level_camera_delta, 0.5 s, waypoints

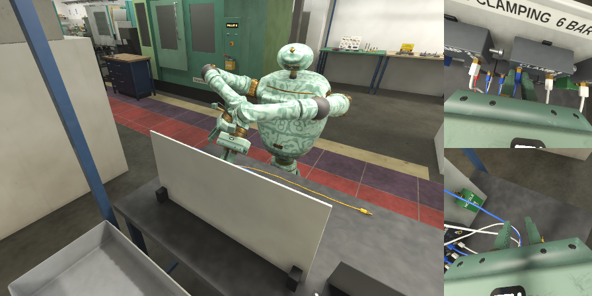R -60 499 920, -64 77 -2, -3 1 100, 30. L 0 462 624, -38 76 -52, -80 1 60, 15. Base. Camera 701, -1 52 86, 100 1 0

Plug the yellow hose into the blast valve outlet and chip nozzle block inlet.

R501500501 L501499501500500500516 B500500500
